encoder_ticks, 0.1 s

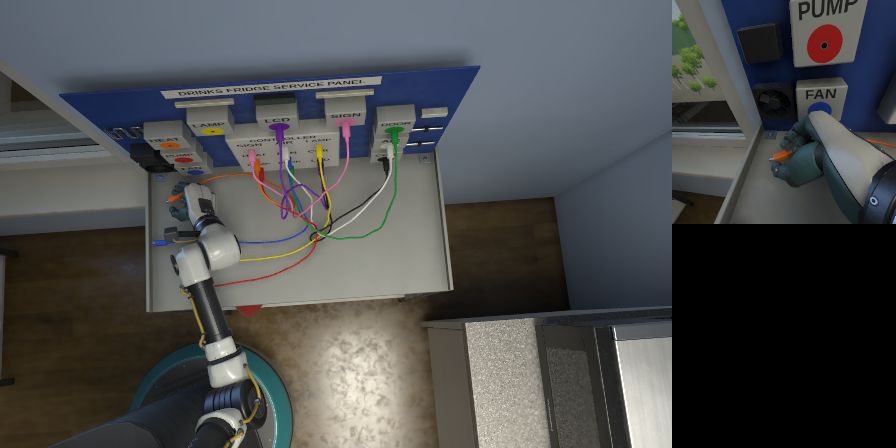R joints 8 18 88 38 -40 32, 561 -278 41, 37 60 -70, 89 -45 8, 13, tips 15 27 124, 15 67 125, 7 43 74, -10 40 66, -22 39 60. Torso joints 440. Base. Camera 171 -529 1270, 16 -6 -98, -36 -93 0
2143,2256,3050,2481,1595,2411,13,15,27,124,15,67,125,7,43,74,-10,40,66,-22,39,60,440,0,0,2048

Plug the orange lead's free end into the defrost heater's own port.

2122,2298,3054,2499,1620,2437,13,15,27,124,15,66,125,7,43,74,-10,40,65,-21,39,59,440,-2,9,2066
